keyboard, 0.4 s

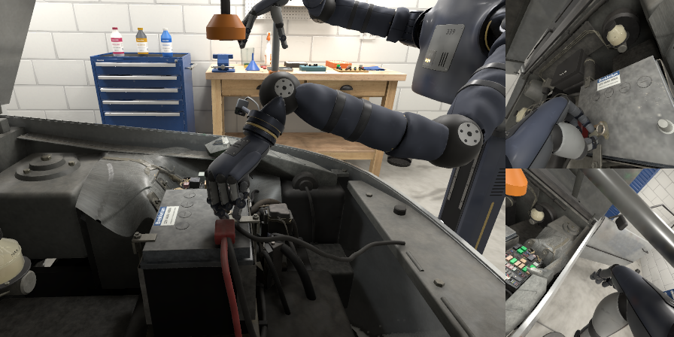R 31 38 932, 0 100 0, -100 0 -5, 96, tips 15 -12 123, 21 106 124, 4 106 125, -13 107 122, -28 104 102. L -33 294 463, 7 99 -12, 84 1 55, 0, tips 14 -38 124, 16 -59 124, 6 -44 72, -10 -40 64, -21 -39 58. Camera 1173, 1 41 91, 100 -1 0

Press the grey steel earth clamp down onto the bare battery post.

L> a2 r2 w2 middle 0 0 -1 little 0 -1 -1
